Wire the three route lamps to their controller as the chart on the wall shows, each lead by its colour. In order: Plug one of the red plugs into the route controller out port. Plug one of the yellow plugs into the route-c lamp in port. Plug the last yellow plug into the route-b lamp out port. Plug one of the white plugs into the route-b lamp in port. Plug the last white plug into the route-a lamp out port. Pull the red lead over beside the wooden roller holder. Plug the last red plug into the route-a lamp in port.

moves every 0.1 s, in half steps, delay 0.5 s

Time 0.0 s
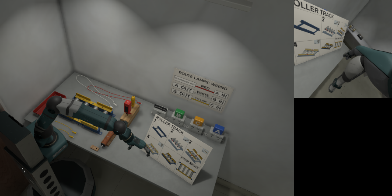C547 R506809420500600499597500475096t515488623i521606624m504606625e393743447

hold
R500498500
R500490500e500492500
R500482500e500482500
R500474500e500472500
R500466500e500464500
R500458500e500458500
R500450500e500456500
R500446500e499456501
R500450500e499456501
R500456500e500456500
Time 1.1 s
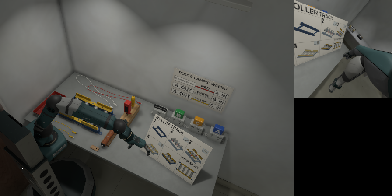C547 R506805420500600499597500475096t515488623i521606624m504606625e393740447

R500458500e500456500
R500458500e500456500
R500456500e500456500
R500456500e500456500
R500454500e500456500
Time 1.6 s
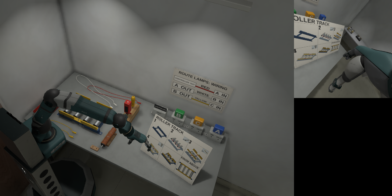C547 R506792420500600499597500475096t515488623i521606624m504606625e392729447

R500456500e500456500
R500456500e500456500
R500458500e500456500
R500456500e500456500
R500458500e500456500
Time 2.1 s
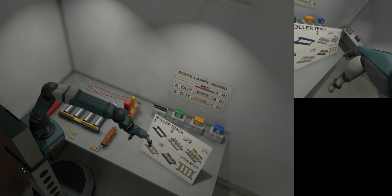C547 R506781420500600499597500475096t515488623i521606624m504606625e393717447

R500456500e500456500
R500456500e500456500
R499456501e499456501
R499456501e499456501
R500456500e500456500
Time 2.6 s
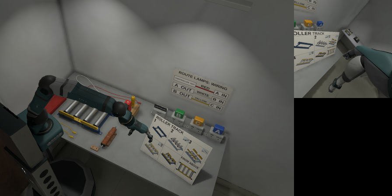C547 R506769420500600499597500475096t515488623i521606624m504606625e393705447

R500456500e500456500
R500458500e500456500
R500456500e500456500
R500456500e500456500
R500456500e500456500
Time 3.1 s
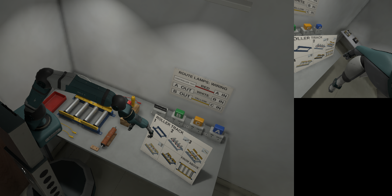C547 R506758420500600499597500475096t515488623i521606624m504606625e392694447

R500458500e500456500
R500464500e500456500
R500474500e501462499
R500484500e500476500
R500492500
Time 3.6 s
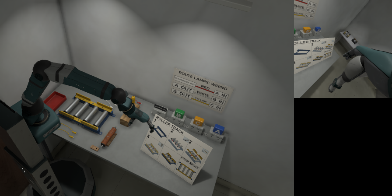C547 R506746420500600499597500475096t515488623i521606624m504606625e393682447

hold
hold
hold
hold
hold
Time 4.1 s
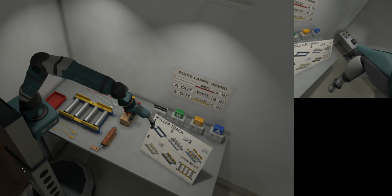C547 R506738420500600499597500475096t515488623i521606624m504606625e393672447

Ri498500500m500487500
Ri496500500m500461491
Ri495500500m501444468
Rm502455454
Ri498500500m502479461
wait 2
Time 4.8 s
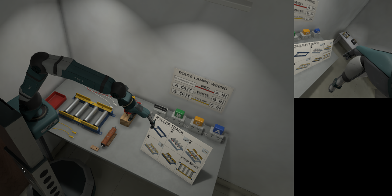C547 R506738420500600499597500475096t515488623i521606624m504603625e393672447

hold
R489510517500498500500t500509501i500491501
R477522536501494501500t500511501i500489501
R464534557500492503500t500513500i500487499
R456540571500490503500t500511496i500487490
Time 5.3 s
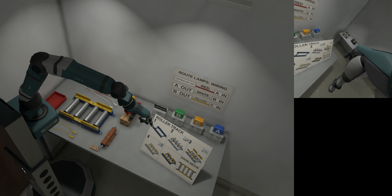C547 R506738420500600499597500475072t515488623i516605624m506544576e393672447

R449548581502488504500t500512490i500485483
R448552588502486504500t500512484i500489486
R448552591502484504500t501510486i501490492
R447552593502484504500t501512492i501490498
R445552591502484504500t501510497
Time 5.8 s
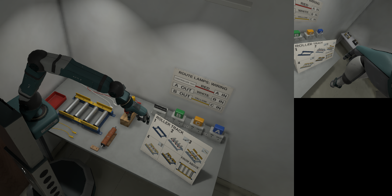C547 R502742427499600499598501478054t515499624i516593625m506544575e389670449

R445554591502482504500t501511499i501495500
R447552593502482504500t500503500i500499500
R447554593502480504500t500502498i501493497m500500498
R447552593502480504500t500499500i500497500m500500499
R446552594500480506500t500502500i500499501
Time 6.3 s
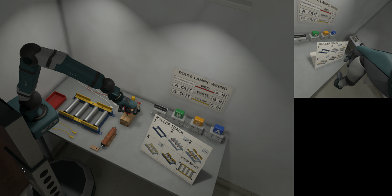C547 R488755449496600500600504491025t516518607i517572608m506544575e380666455

R447552595500478506500t500503500i500497500
R447554595502478504500t501511496i502490495m500500497
R446554594502476504500t501501500i500501500m500500501
R446554594502476504500t500498501
R444554595500476506500
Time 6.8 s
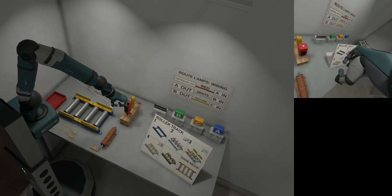C547 R474769471493600499599507509012t517527606i518564606m506544573e376665459

R444552595500474506500
R444554595500474503500
R443554597500474503500
R443554597500474503500
R443554597500474503500
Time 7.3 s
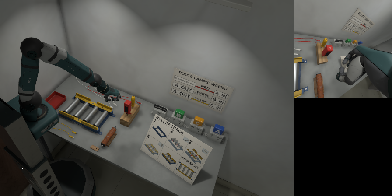C547 R460784494489599497595511529007t518531605i518563607m507543574e379666465

R443554597499476504500
R443554594499476504500
R441554596500476503500
R443554594500476503500
R441554596499476504500
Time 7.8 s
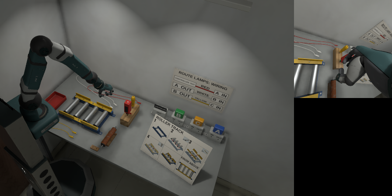C547 R445798517487599493585514550010t517529606i518565607m506543574e385670476

R443554594499476501500
R443556594499478501500
R443556594500480503500
R444558593499480501500
R443558591499480501500
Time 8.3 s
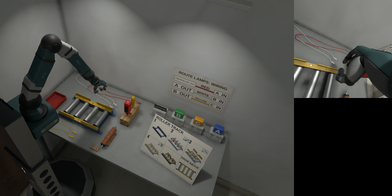C547 R431812540486598489571518568010t517529606i518565607m506543574e390679493

R444558590499482501500
R444560590499482501500
R445564588499484501500
R448568583499486501500
R456572571499488501500
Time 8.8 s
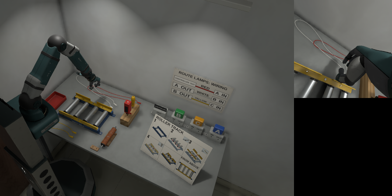C547 R417827564486598484555521580010t517529606i518565607m506543574e389692511

R464574557499490501500
R477564536
R488548519503498500500
R496526507
hold
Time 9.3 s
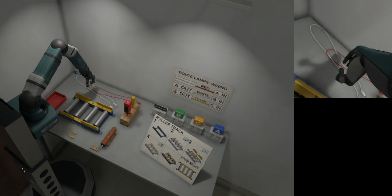C547 R403843586487597479542525588010t517529606i518565607m506543574e384710528

hold
hold
R500506503
R499514507503500500500
R499524510504498498500
